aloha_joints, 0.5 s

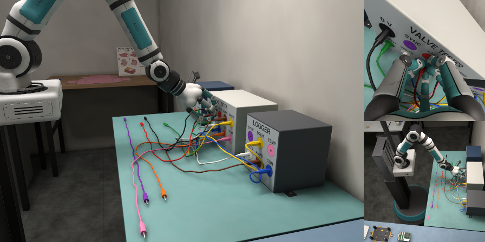R joints 11 30 124 -9 -24 113, 666 -102 113, 76 -8 -64, -30 -92 -23, 6, tips 0 -10 142, 12 -4 143, 5 8 141, -6 12 143, -12 -7 144. Torso joints 666. Base. Camera 217 -1003 393, 33 90 -29, 94 -35 -1
[0.194, 0.516, 2.168, -0.161, -0.418, 1.975, 0.04, 0.000, -0.010, 0.142, 0.012, -0.004, 0.143, 0.005, 0.008, 0.141, -0.006, 0.012, 0.143, -0.012, -0.007, 0.144, 0.666, 0.000, 0.000, 0.000]

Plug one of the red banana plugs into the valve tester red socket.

[0.194, 0.530, 2.147, -0.162, -0.411, 1.977, 0.00, 0.001, 0.001, 0.134, -0.013, 0.007, 0.121, -0.006, -0.009, 0.126, 0.003, -0.012, 0.126, 0.012, 0.009, 0.124, 0.666, 0.000, 0.000, 0.000]
